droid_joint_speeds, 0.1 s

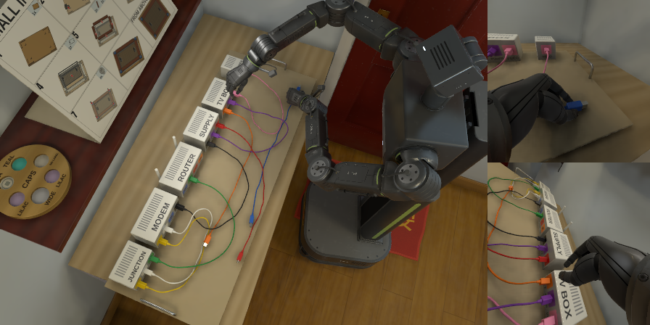R joints 80 48 -91 89 81 -34 4, 619 -157 171, 13 11 -98, 75 63 17, 4, tips 13 28 105, 13 51 105, 6 37 62, -8 34 55, -18 33 50. L joints 44 -10 -93 72 3 -38 111, 379 -308 21, -17 -68 -71, -97 24 0, 3, tips 12 -28 104, 13 -50 105, 5 -36 62, -8 -34 55, -18 -33 49. Torso joints 775. Base. Camera 509 671 1397, 3 -41 -91, -99 -14 3

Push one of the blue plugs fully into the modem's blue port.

[0.00, 0.00, 0.00, 0.00, 0.00, 0.00, 0.00, 0.96, 0.000, 0.000, 0.000, 0.000, 0.000, 0.000, 0.000, 0.000, 0.000, 0.000, 0.000, 0.000, 0.000, 0.000, 0.000, 0.00, 0.00, 0.00, 0.00, 0.00, 0.00, 0.00, 1.00, 0.000, 0.000, 0.000, 0.000, 0.000, 0.000, 0.000, -0.001, -0.013, 0.000, 0.000, -0.014, 0.009, 0.000, -0.009, 0.000, 0.000, 0.000, 0.00]
